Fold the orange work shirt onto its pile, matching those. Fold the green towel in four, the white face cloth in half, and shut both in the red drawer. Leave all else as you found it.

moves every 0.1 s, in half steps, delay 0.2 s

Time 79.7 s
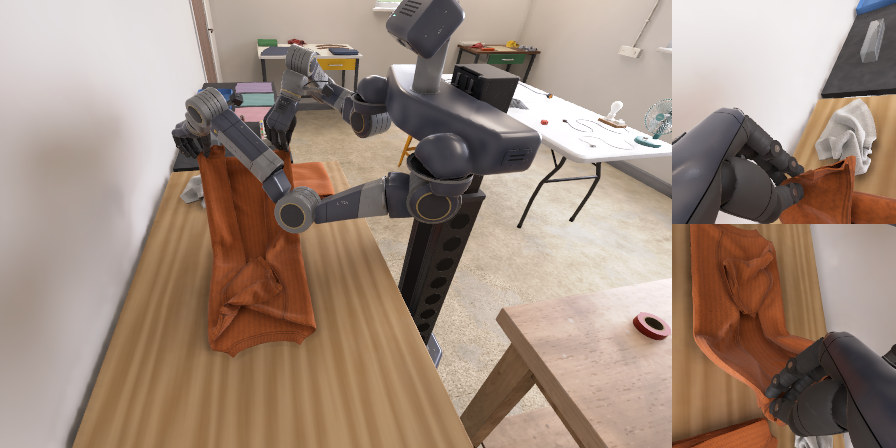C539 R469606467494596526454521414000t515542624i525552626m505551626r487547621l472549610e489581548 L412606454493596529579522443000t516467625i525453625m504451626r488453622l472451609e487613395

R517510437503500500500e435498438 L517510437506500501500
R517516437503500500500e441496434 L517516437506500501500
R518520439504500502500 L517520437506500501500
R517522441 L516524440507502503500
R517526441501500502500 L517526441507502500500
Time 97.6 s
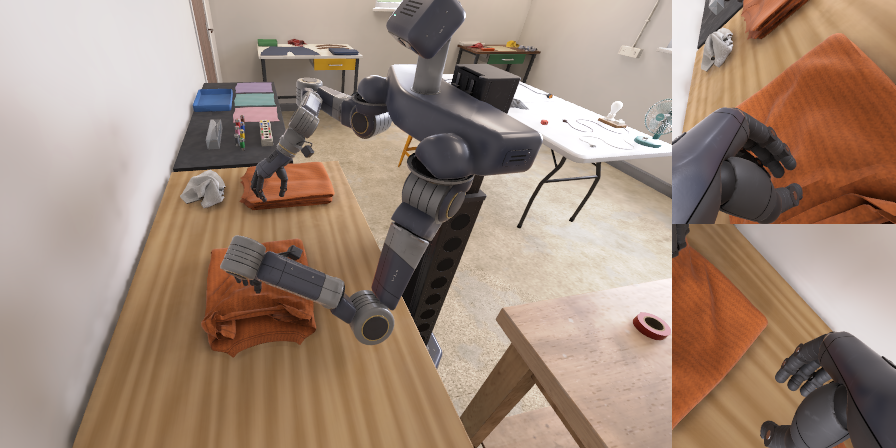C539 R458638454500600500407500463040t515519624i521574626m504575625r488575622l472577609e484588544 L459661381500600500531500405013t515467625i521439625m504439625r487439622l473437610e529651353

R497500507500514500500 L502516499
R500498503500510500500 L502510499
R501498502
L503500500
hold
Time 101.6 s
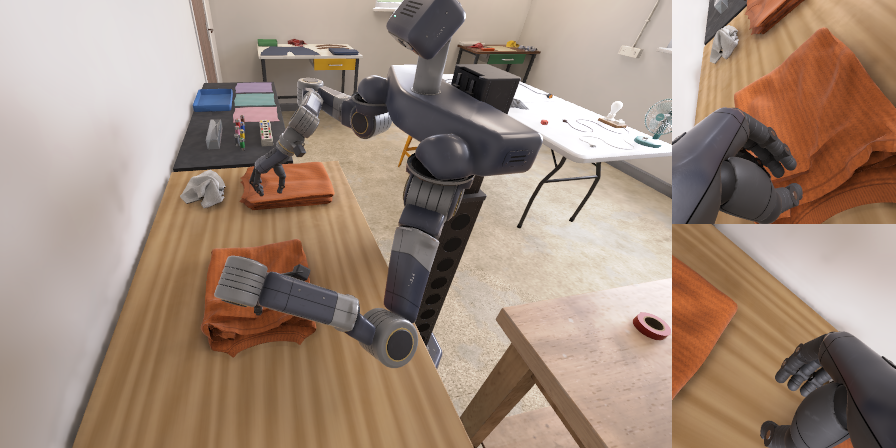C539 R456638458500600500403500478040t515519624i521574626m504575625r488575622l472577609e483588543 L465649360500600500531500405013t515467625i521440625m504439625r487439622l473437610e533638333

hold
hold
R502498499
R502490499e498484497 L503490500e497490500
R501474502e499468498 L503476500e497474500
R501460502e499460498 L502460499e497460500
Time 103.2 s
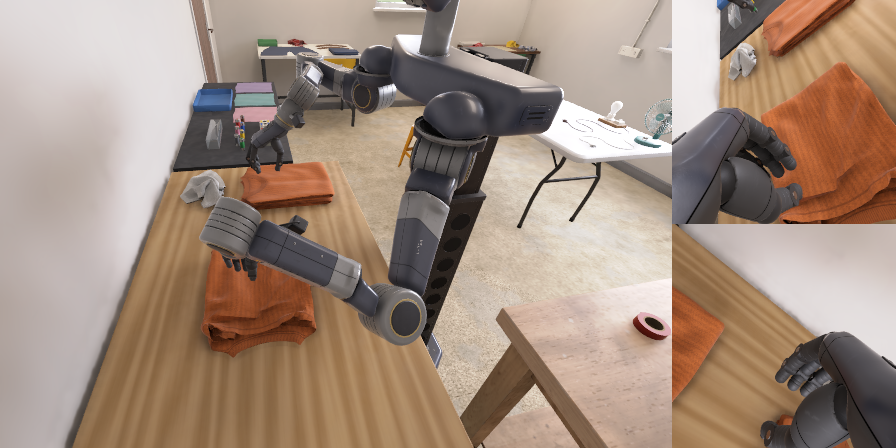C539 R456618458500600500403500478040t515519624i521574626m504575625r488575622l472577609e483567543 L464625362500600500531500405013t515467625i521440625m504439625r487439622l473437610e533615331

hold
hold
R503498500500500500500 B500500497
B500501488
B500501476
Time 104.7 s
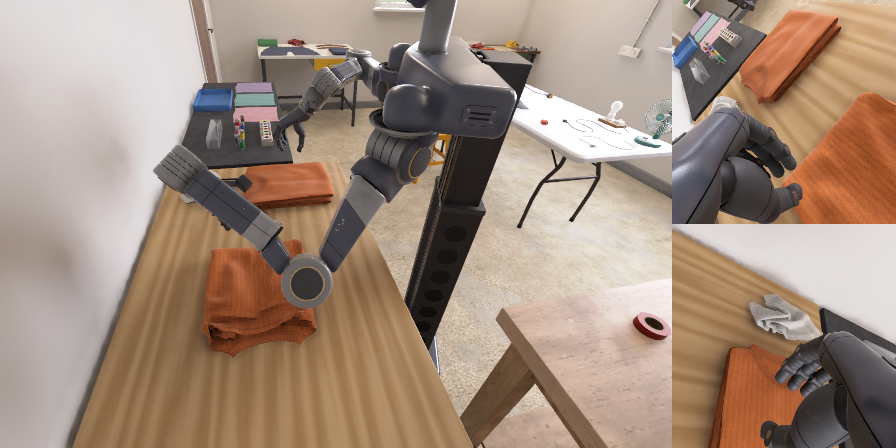C539 R473618499500600500402500520040t515519624i521574626m504575625r488575622l472577609e532567565 L440625408500600500488500401013t515467625i521440625m504439625r487439622l473437610e489615352

B501503431
B501502438
B501502446
B500502456
B500502466
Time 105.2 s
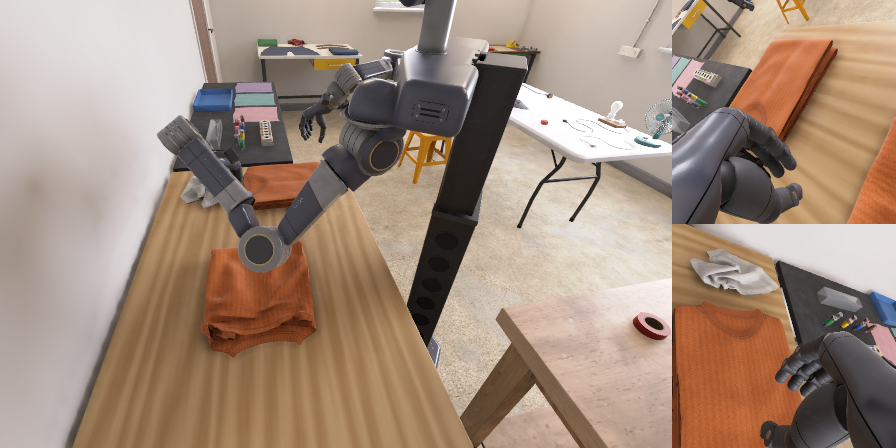C539 R488618517500600500409500542040t515519624i521574626m504575625r488575622l472577609e559567568 L435625436500600500466500406013t515467625i521440625m504439625r487439622l473437610e472615368

B500501477
B501500489
hold
L500500500
hold
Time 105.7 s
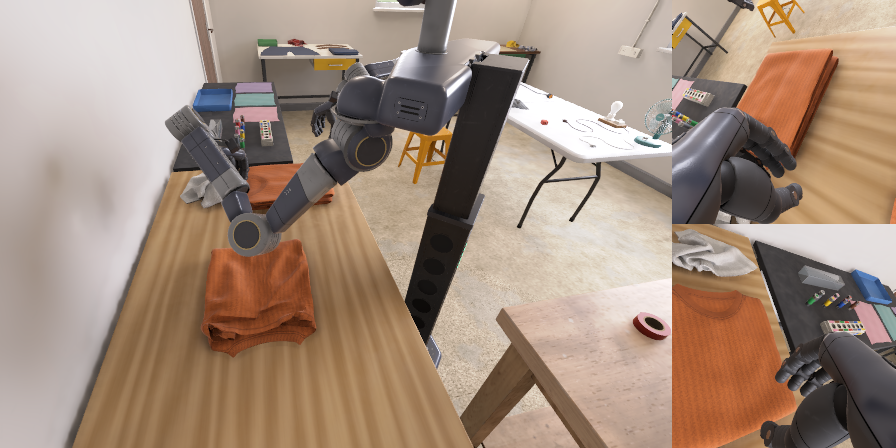C539 R496618523500600500414500550040t515519624i521574626m504575625r488575622l472577609e573567567 L436625448500600500457500410013t515467625i521440625m504439625r487439622l473437610e464615379

hold
R498502484500502500500t500501500i500499500m500499500r500499500l500499500 L500502493500498500500t500501500i500498500m500499500r500498500l500498500
R493506466500506500500 L494506487500496500500t500510500i500490500m500491500r500490500l500492500e501494484
R486512446500508500500 L488510479500492500500t500512500i500488500m500488500l501491500e505490472
R482516429500512500500 L483514473500488500500i500490500r500491500l500491500e509496474
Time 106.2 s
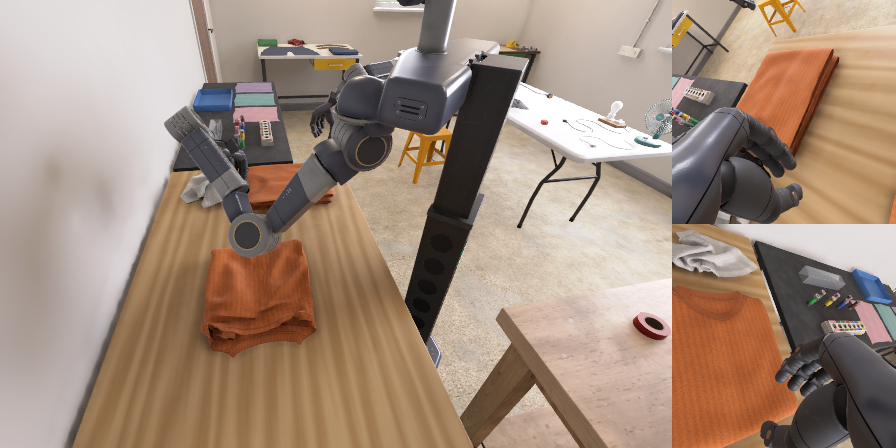C539 R495619520500600500415500552039t515520624i521574626m504574625r488574622l472576609e567567567 L435626447500600500459500409018t515470625i521437625m504436625r487436622l472434610e465615377

R479518422500514500500 L482516471500488500500l500494499
R479520422500514500500 L485516472500488500500
R483522424500514500500e381516442 L486518473500488500500
R483524424500514500500e389496436 L486520473501488502500l500499500
R483524424500514500500e398480428 L487520475501488502500
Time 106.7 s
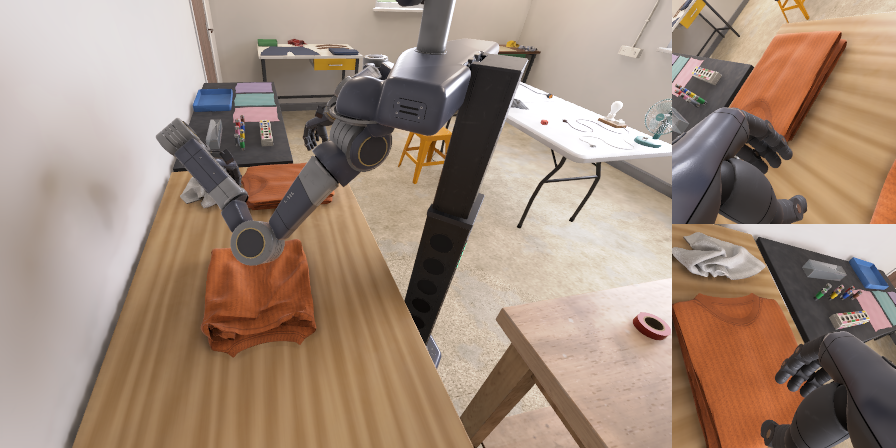C539 R489624500500600500422500562038t515520624i521574625m504574625r488574622l472576609e534571557 L430631440500600500469500405037t515479625i521427625m504427625r487427622l473425609e468616372

R484526425500514500500e408468418 L487520475500486500500
R484528425500514500500e418468411 L488522476498486501500
R486530424500514500500e427472407 L489526478498486501500
R487530426498516501500e441490412 L491526480500486500500
R487532429498516501500e452512414 L491526480500486500500
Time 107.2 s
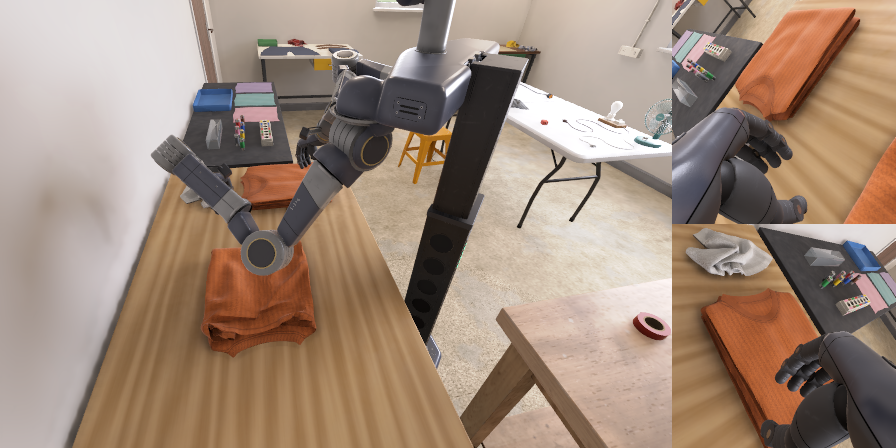C539 R484632479500600501431500572038t515520624i521573625m504574625r488574622l472576609e510564534 L426637433500600500482500402038t515479625i521427625m504427625r487427622l473424609e474620369

R488536430497516500500e461530420 L493528483498488501500
R489538432497514500500 L494530485496488501500
R490542434497514500500 L496534483497490500500
R491544435497516500500 L496536483498490501500
R491544435497516500500 L494536485497488502500
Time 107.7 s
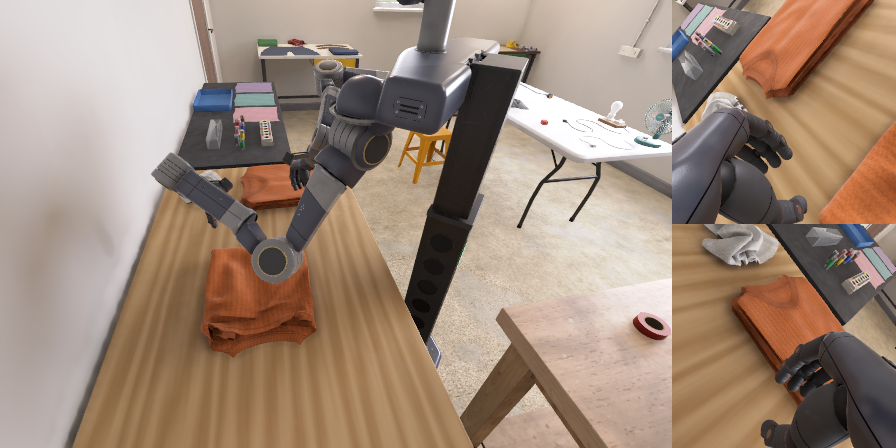C539 R480641461501600499441501581038t515520624i521573625m504574625r488574622l472576609e500569516 L423645428500600498492498400038t515479625i521427625m504427625r487427622l473424609e478622368

R492548437497516500500e492534430 L495538486496488501500
R492550440497516500500e497532433 L496540488497488500500
R493550444497516500500e502536437 L498540490498488501500
R497546453497514500500e505532445 L500536493498490501500
R499538464497510500500 L501530494497492500500
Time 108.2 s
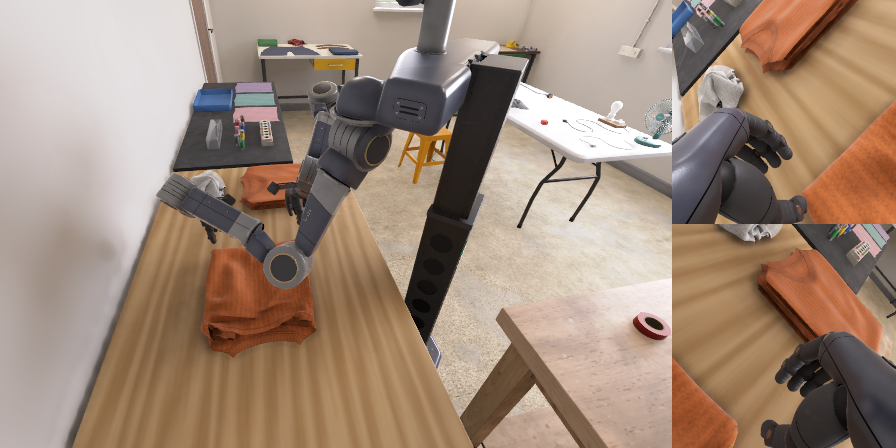C539 R477656442502600497456504590038t515520624i521573625m504574625r488574622l472576609e498582492 L421657424500600496504496400038t515479625i521427625m504427625r487427622l473424609e485628369

R500524476497508500500 L503520498
R501516487 L502512499498496501500
R501508494
L503500500
hold
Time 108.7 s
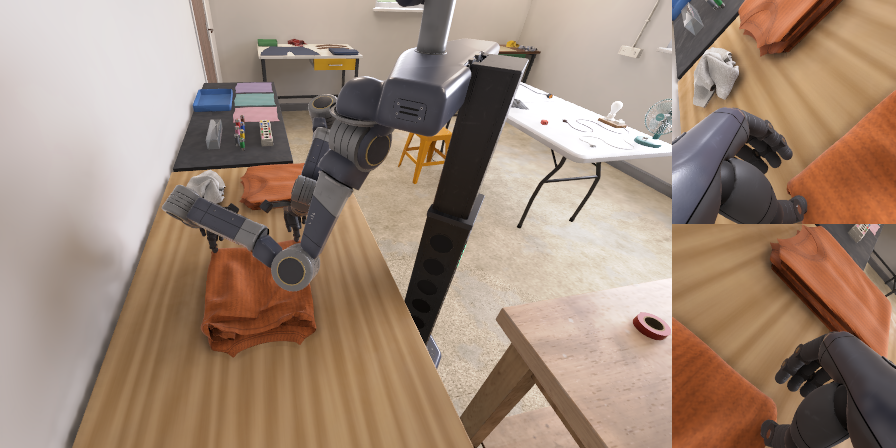C539 R476663436502600495462505592038t515520624i521573625m504574625r488574622l472576609e499587485 L421663423501600495509495401038t515479625i521427625m504427625r487427622l473424609e487630370

hold
hold
hold
R504498502 L504498502
L505498504
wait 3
R501512502 L503512500
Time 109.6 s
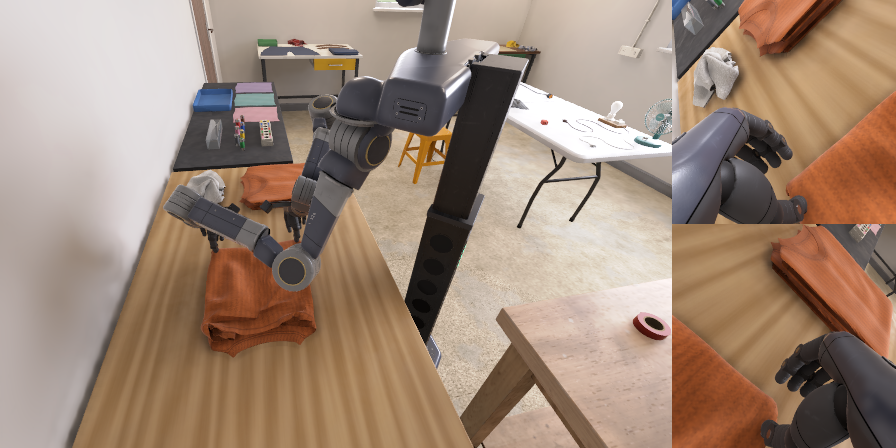C539 R476663436502600495462505592038t515520624i521573625m504574625r488574622l472576609e499587485 L421663423500600495509495401038t515479625i521427625m504427625r487427622l473424609e487630370

R500526503 L502526503
R500532503 L502532503
R498532504 L502530503
R500526503 L502524503
R501518502e503504493 L502518503
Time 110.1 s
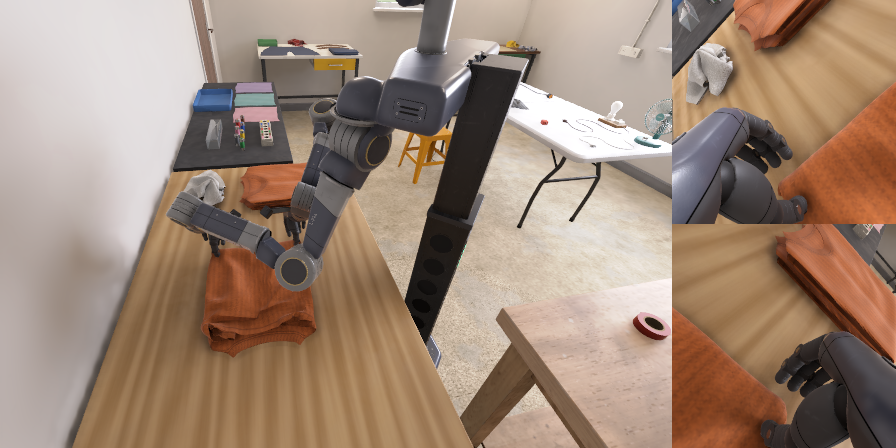C539 R475669437502600495462505592038t515520624i521573625m504574625r488574622l472576609e500590485 L421669423501600495509495401038t515479625i521427625m504427625r487427622l473424609e489631372

R503516500 L501514502
R501514502 L503514500
R501512502 L503514500
R501510502 L503512500
hold
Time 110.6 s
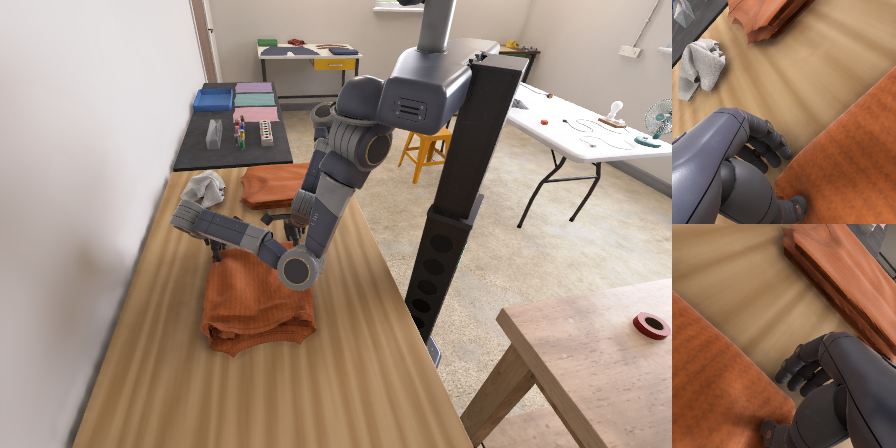C539 R475673437502600495462505592039t515520624i521573625m504574625r488574622l472576609e501592484 L421673424500600495509495401038t514479624i521427625m504427625r487427622l473424609e490632373

R501508502 Lt501501500
Rt501501500
hold
R504506502 Lt502500500
Rt501505500i500495500m500495500r500495500l500494500 Lt501496500i500504500m500505500r500506500l500506500
hold
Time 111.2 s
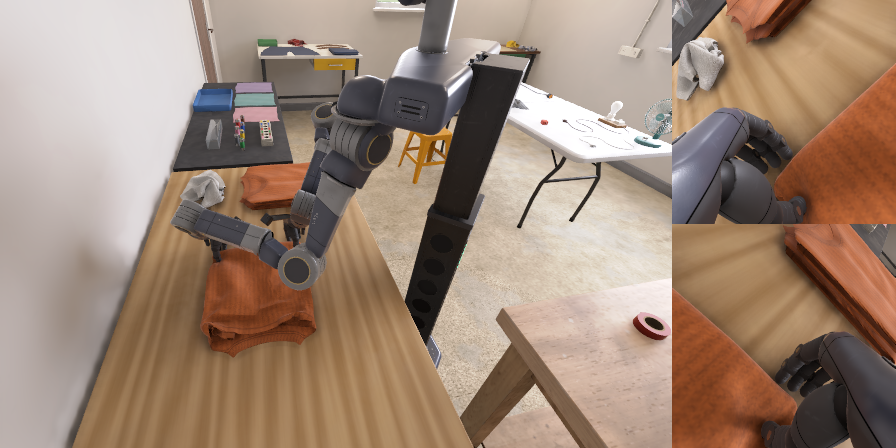C539 R475674437502600494462506592039t514520624i521573625m504574625r488574622l472576609e501592484 L421674424500600494509494401038t514480624i521427625m504427625r487427622l473424609e490632373

Ri500494500m500495500r500495500l500495500 Li500505500m500505500r500506500l500505500
Ri500494500m500495500r500495500l500495500 Lt501496500i500505500m500505500r500506500l500505500
Rt500505500i500494500m500495500r500495500l500495500 Lm500505500r500506500l500505500
Ri500494500m500495500r500495500l500495500 Lt501496500i500505500m500506500r500506499l500505500
Rt501501500i500494500m500495500r500495500l500495500 Lt501500500i500505500m500506500r500506499l500505500
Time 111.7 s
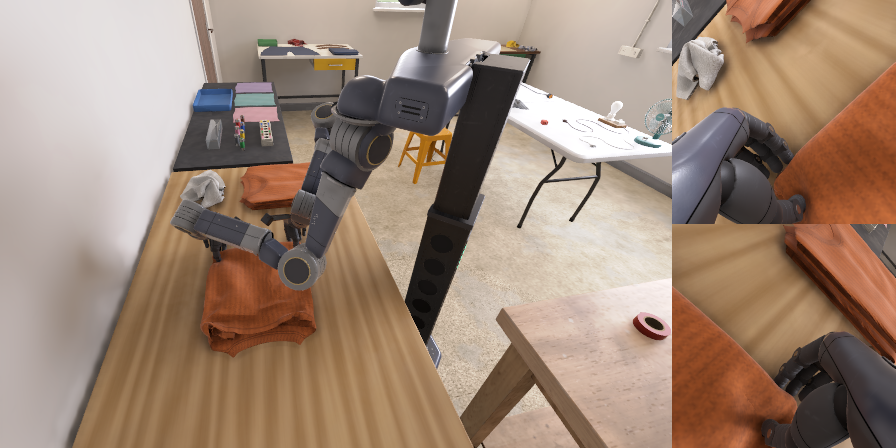C539 R475674437502600494461506592029t514521624i521565626m504566625r488566622l472567609e501592484 L421674423500600494509494401029t514478624i521433625m504435626r487436622l472433609e490632373

Ri500494500m500495500r500495500l500495500 Li500505500m500506500r500506500l500505500
Ri500494500m500495500r500495500l500495500 Li500505500m500506500l500505500
Ri500493499m500495500r500495500l500495500 Li500506500m500506500r500505500l500505500
Ri500493499m500495500r500495500l501495500 Li500506499m500506499r500506500l500505500
Ri500493499m500495500r500495500l501495500 Li500507499m500507499r500506500l500505500
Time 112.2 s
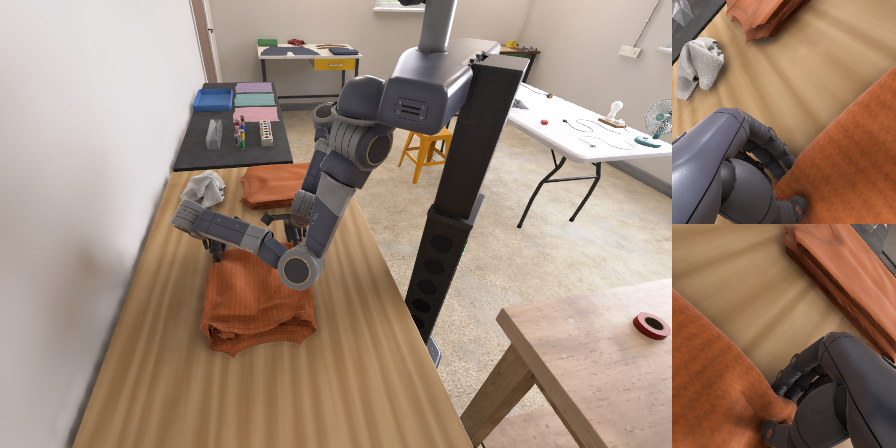C539 R475674437502600494462506592022t514520624i521557626m504558625r488558622l472559609e501592484 L421674424500600494509494401024t515480624i521440626m504443626r487445622l472441609e490632373

Ri500494499m500495500r500494500l500495500 Li500506500m500507499r500506500l500505500
Ri499494499m500495500r500494500l500495500 Li500505500m500507499l501505500
Ri499494499m500494500r500494500l500495500 Li500506500m500507499l501505500
Rm500494500l500496500 Li500507499l500504500
Rt501514498i499494498m501497498 Li500506498
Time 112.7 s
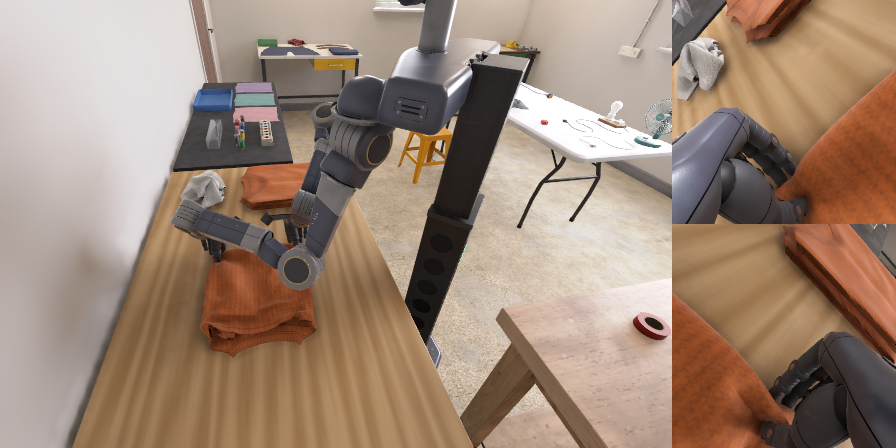C539 R475674437502600494462506592017t515519625i521551626m503551626r488550622l472551609e501592484 L421674424500600494509494401018t515481624i521447626m503450626r487452622l472448609e490632373

Rt502527494i499489495m501495496 Lt501482497i499508497m501506497
Rt504537489i498483492m501492495 Lt502470493i499511495m501508495
Rt504535488i498483492m501491496 Lt503462488i498512493m502510494
Lt503466488i498512494
Rt504531488i497483491m501489495 Lt503467488m502507497
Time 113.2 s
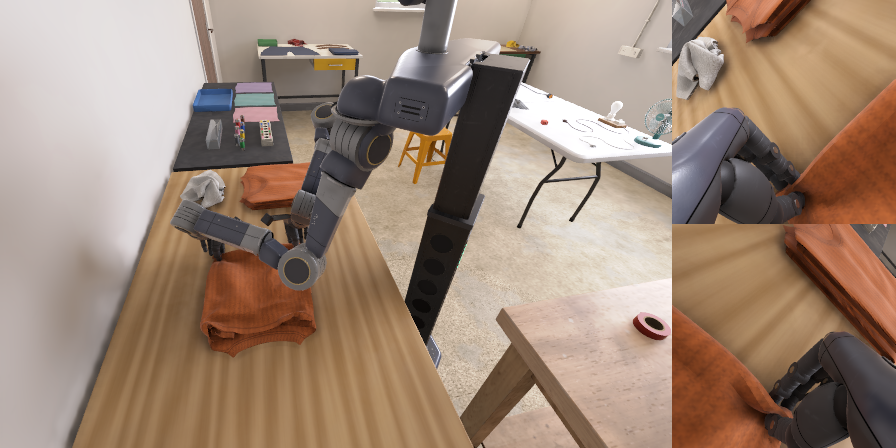C539 R475674437502600494461506592004t514529624i521548625m504549625r488547622l472549609e501592484 L421674423500600494509494401002t515473624i522457623m503455624r487452622l472451609e490632373

Rt504532488 Lt503468488
Lt503467488m502507496
hold
hold
hold
Lt504467487
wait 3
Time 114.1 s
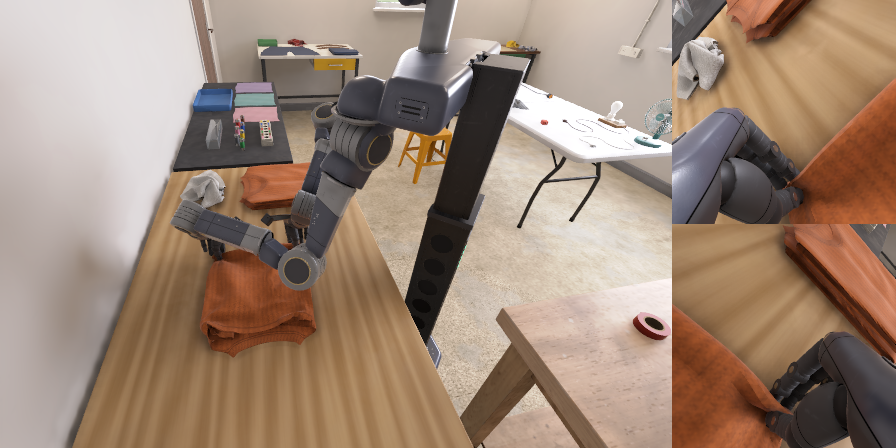C539 R475674437502600495462506592004t514530624i522548625m504549626r488547622l472549609e501592484 L421674423500600494509494401001t515471624i521455624m503454625r487452622l472451609e490632373

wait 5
R501496504499502498500 L502496503499500498500
R501482504496502498500 L502484503494500499500
R501464504493500497500 L501464502494500499500
R504446502493500497500e490472524 L501446502493500500500
R506438501492500499500e490466527 L504438502490500500500
R503438500490500497500t504531487e491468526 L506438501490500500500i497516492
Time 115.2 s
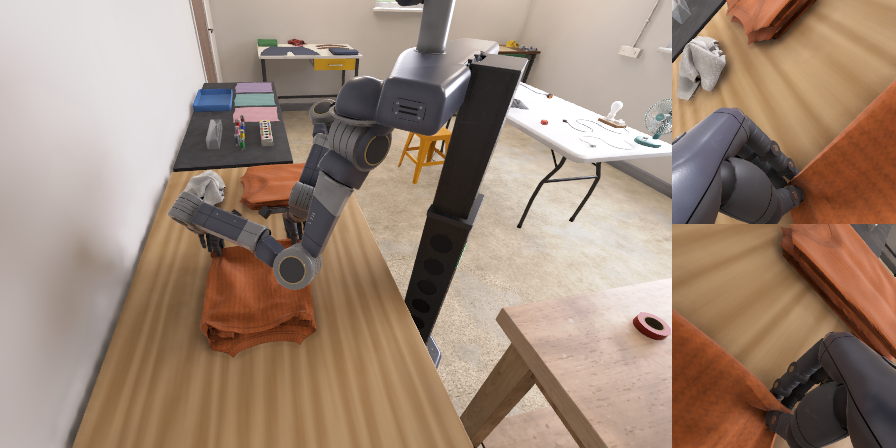C539 R475668437504599491462510592003t514530624i522548625m504549626r488547622l472549609e500591487 L421668424501600490509490401001t516470624i521454624m503454625r487452622l472451609e488631372

R503440500489500495500e493470525 L504438499490500500500
R503442498489500495500 L502440499489500498500
R503442498490500497500 L500440497489500498500
R505440497492500496500 L502440496492500499500
R505440497492500496500 L504440495492500499500
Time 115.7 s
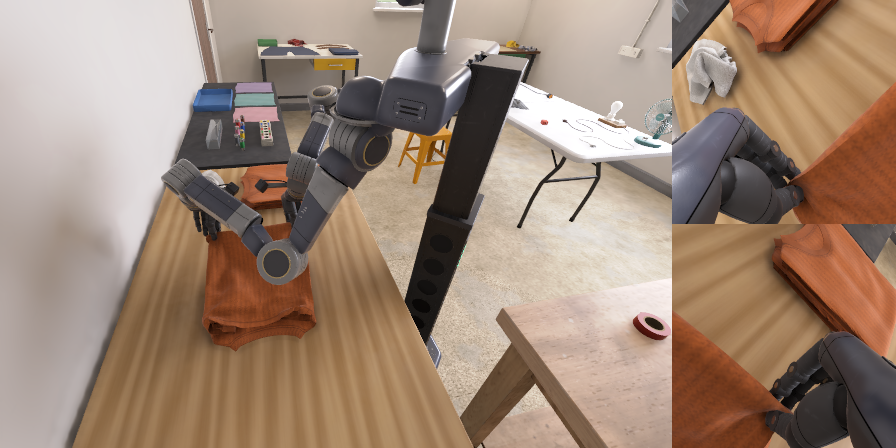C539 R475650436507598481463521591003t514530624i522548625m504549626r488547622l472549609e497581495 L421650423502598479509479403001t516470624i522454624m503454625r487452622l472451609e478623369

R505442494492500496500e498472514 L504440495492500499500
R504442495493500497500 L504440495492500499500
R505442497493498497500 L502442496493502500500e466458487
R505450497493498497500e499466508 L502450496493500500500e471450476
R505462497494500499500e498458504 L504460495494500499500e477454477
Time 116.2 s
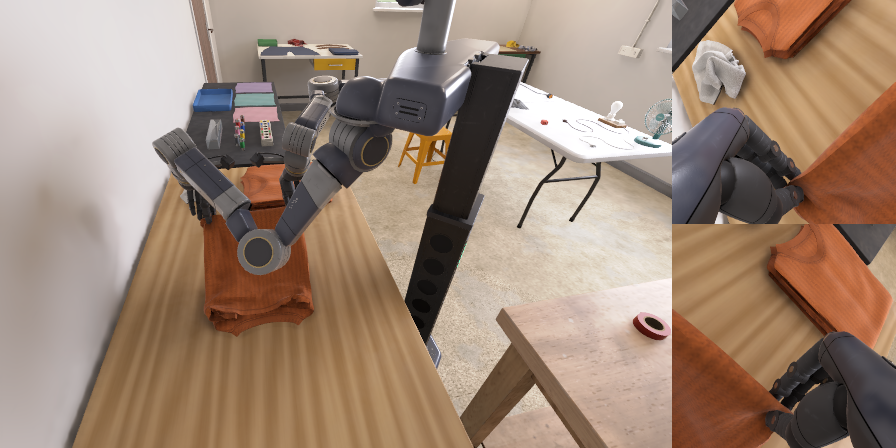C539 R476636435510596475464527589003t514530624i522548625m504549626r488547622l472549609e497575498 L421636421503596473509473404000t516470624i522454624m503454625r487452622l472451609e471617368

R505474497e500470503 L503472498497500500500e485464482
R504482499499500498500 L502482499e489476488
R503490500499500498500 Le494486495
L503498500
L503498500
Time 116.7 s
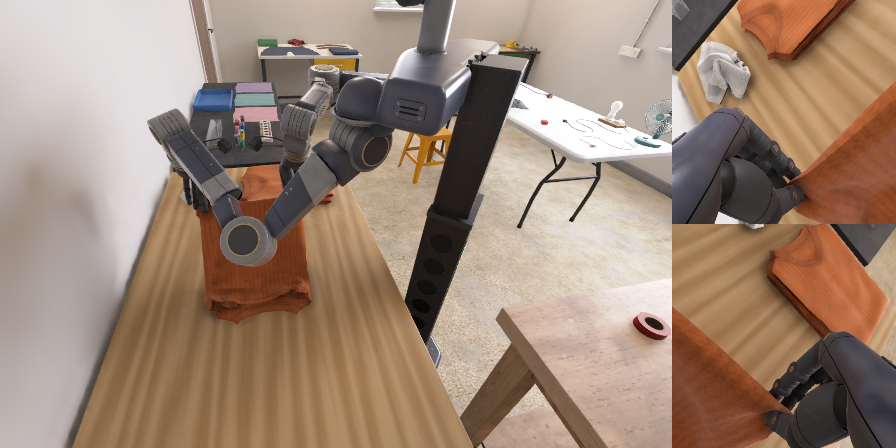C539 R476628434512595472464531588003t514530624i522548625m504549626r488547622l472549609e497568499 L421628420503595470509470405000t516470624i522454624m503455625r487452622l472451609e466606363

hold
hold
hold
R506500501
hold
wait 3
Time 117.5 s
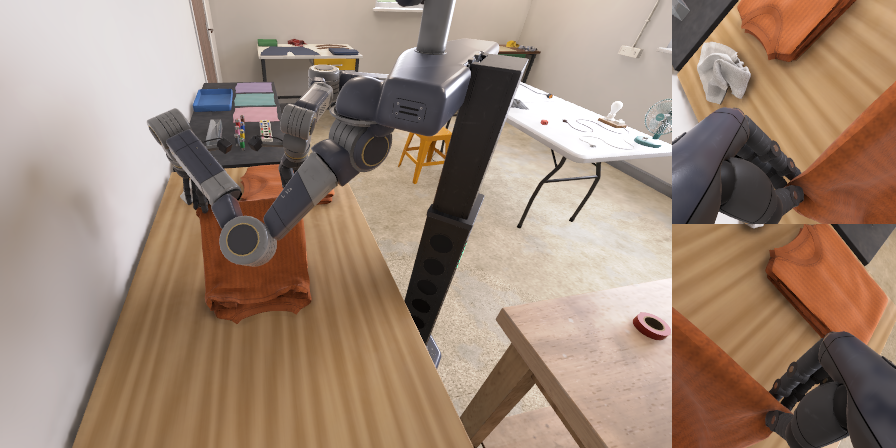C539 R476628434512595472464531588003t514530624i522548625m504549626r488547622l472549609e497568499 L421628420503595470509470405000t516470624i522454624m503455625r487452622l472451609e466606363

R503496500 L503494500
R503488500e500488500 L503486500e497488502
R503476500e500476500 L503476500e498476504
R504466502e500468500 L503466500e500466503
R504460502e500462500 L503458500e497458502
R504452502e500458500 L503450500e494454502
R503452500e500458500 L503452500e494456502
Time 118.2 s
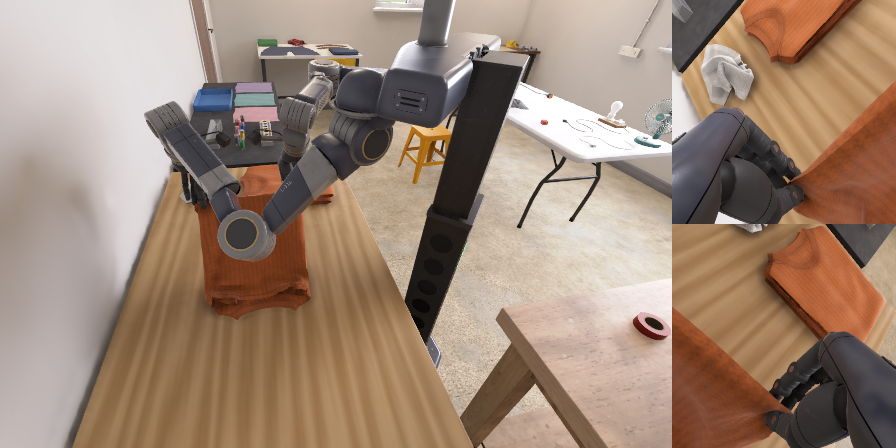C539 R476623434512595472464531588003t514530624i522548625m504549626r488547622l472549609e497563499 L421623420503595470509470405000t516470624i522454624m503455625r487452622l472451609e466602363

R503456500e500462500 L504458502e497460502
R503460500e500462500 L504460502e497460502
R503462500e500464500 L503462500e497460502
R506464501e500464500 L503462500e498462501
R506464501e500464500 L503462500e500462503
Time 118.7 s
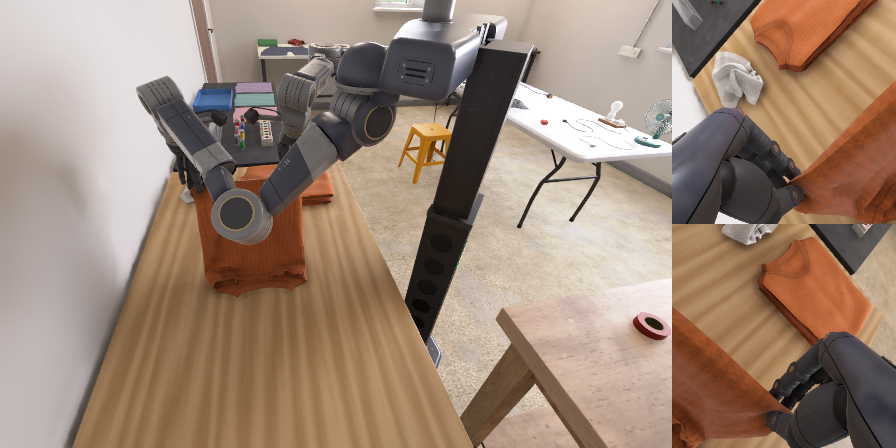C539 R476611434512595472464531588003t514530624i522548625m504549626r488547622l472549609e497552499 L421611420503595470509470405000t516470624i522454624m503455625r487452622l472451609e465590363

R503460500e500460500 L503460500e500460503
R503456500e500458500 L503456500e497456502
R504458502e500460500 L503458500e497458502
R504458502e500462500 L503458500e497458502
R503460500e500462500 L504460502e498460501
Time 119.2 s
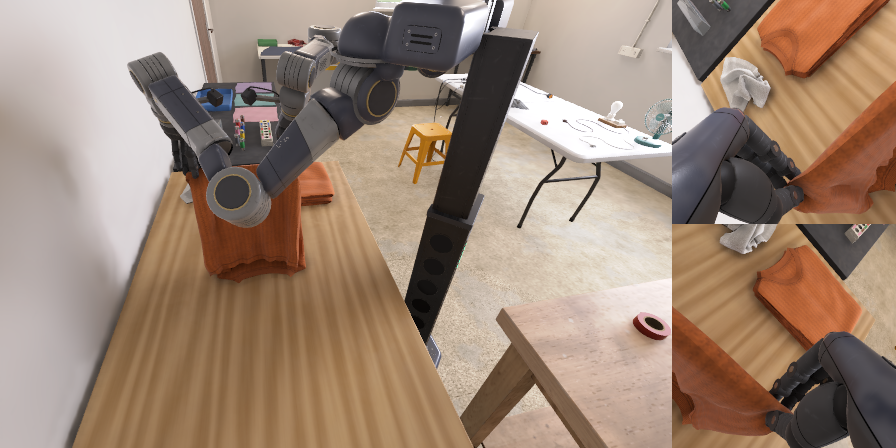C539 R476599434512595472464531588003t514530624i522548625m504549626r488547622l472549609e497539499 L421599420503595470509470405000t516470624i522454624m503455625r487452622l472451609e465577363

R503462500e500462500 L504460502e498460501
R506462501e500462500 L504460499e498460501
R506460501e500462500 L504460499e498460501
R504460502e500462500 L503460500e497460502
R503460500e500464500 L503462500e498462504
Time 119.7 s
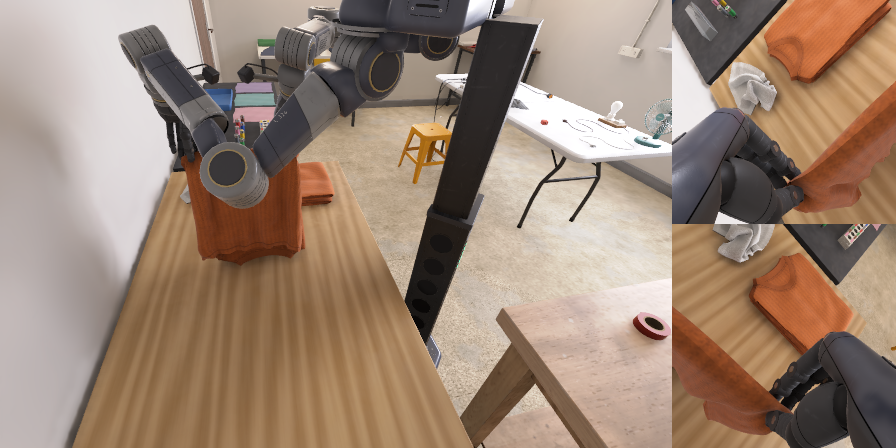C539 R476589434512595472464531588003t514530624i522548625m504549626r488547622l472549609e497528499 L421588420503595470509470405000t516470624i522454624m503455625r487452622l472451609e465567363

R503460500e500462500 L503458500e498460504
R503460500e500460500 L504458502e497458502
R504460502e500462500 L504460502498500501500e497458502
R506464501e500464500 L503464500e498460501
R506472501e500466500 L503470500e501464502
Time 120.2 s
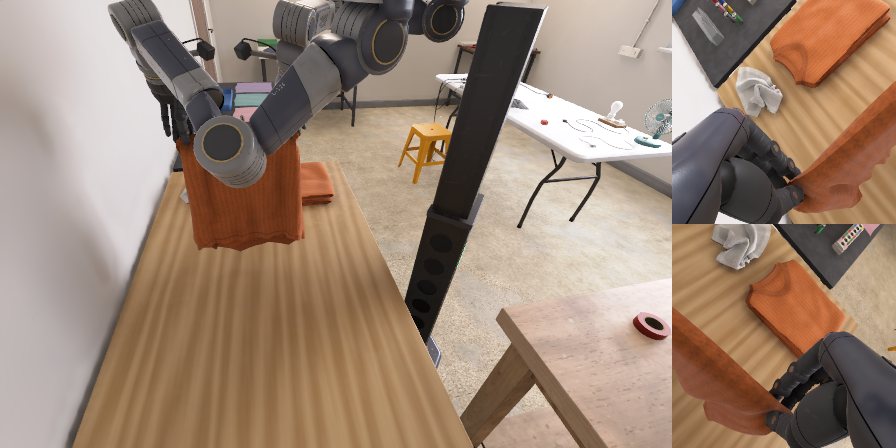C539 R476578434512595472464531588003t514530624i522548625m504549626r488547622l472549609e497518499 L421578420503595470509470405000t516470624i522454624m503455625r487452622l472451609e465556363

R504482502e500478500 L503480500e501476502
R503490500
hold
hold
hold
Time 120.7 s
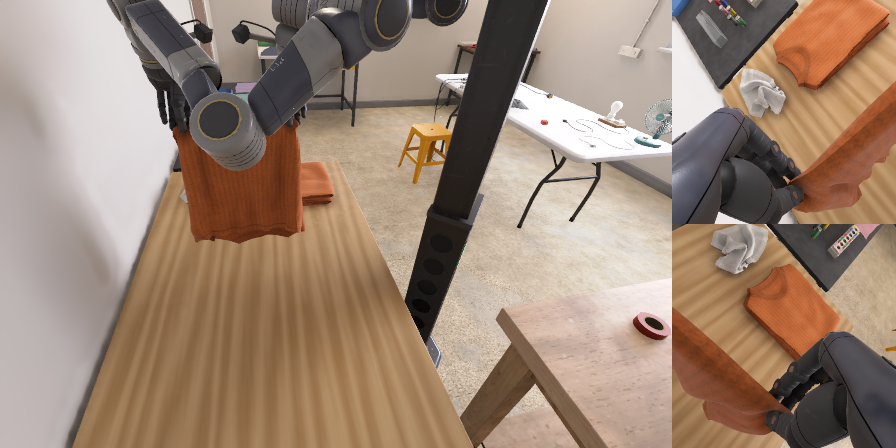C539 R476573434512595472464531588003t514530624i522548625m504549626r488547622l472549609e497513499 L421573420503595469509469405000t516470624i522454624m503455625r487452622l472451609e466551363

hold
hold
hold
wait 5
B499495504
B498487511
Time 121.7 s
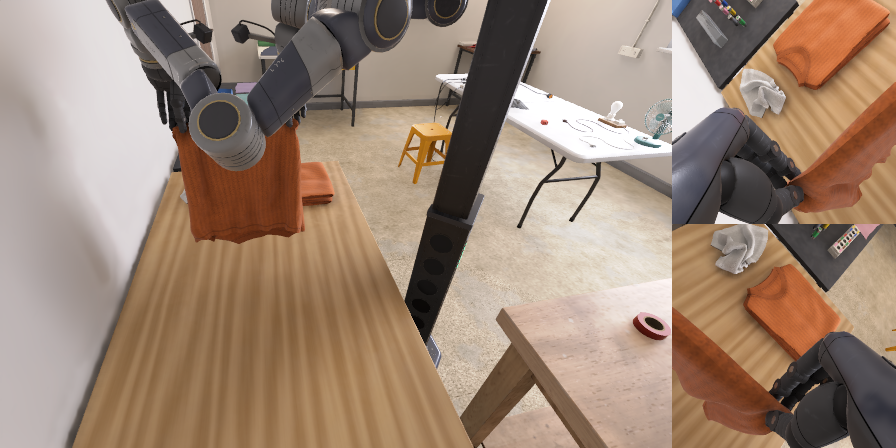C539 R476573434512595472464531588003t514530624i522548625m504549626r488547622l472549609e497513499 L421573420503595469509469405000t516470624i522454624m503455625r487452622l472451609e466551363

L507496503 B497478518
B496470524
B495463530
B494456536
B494450540
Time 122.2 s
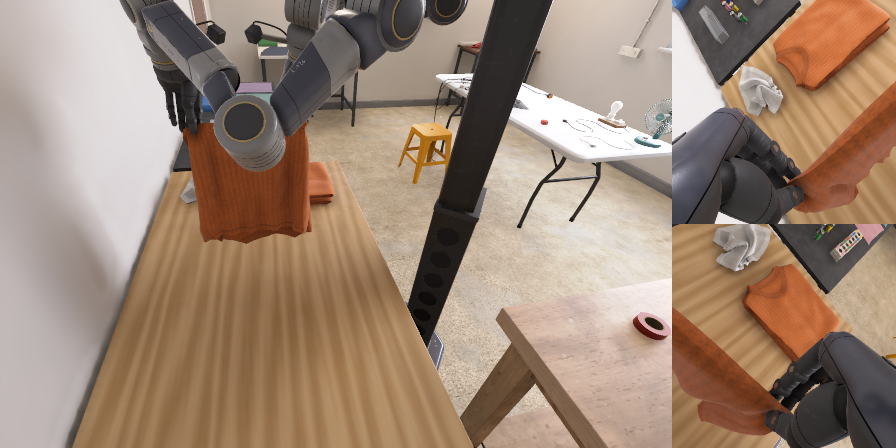C539 R483573437514595472458531586003t515530624i522548625m504549626r488547622l472549609e499513503 L429573420504595470515469406000t516470624i522454624m503455625r487452622l472451609e475551365

B493445545
B493441549
B493436552
B493433555
B492431557
